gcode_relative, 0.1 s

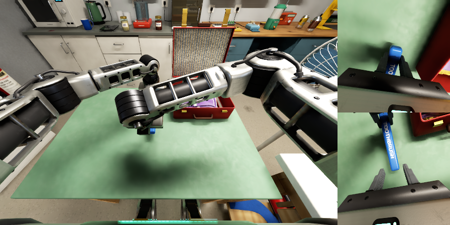R 368 73 106, 43 0 -90, 0 -100 0, 50. L 533 74 54, 0 0 -100, 0 -100 0, 29. Base. Head 0 49. Camera 118 0 462, 66 0 -75, 0 -100 0

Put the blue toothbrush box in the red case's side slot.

T1 G91 G1 X0.9 Y0.1 Z-1.4 A0.0 B0.0 C0.0 S42.1
T2 G91 G1 X0.0 Y0.0 Z0.0 A0.0 B0.0 C0.0 S21.2
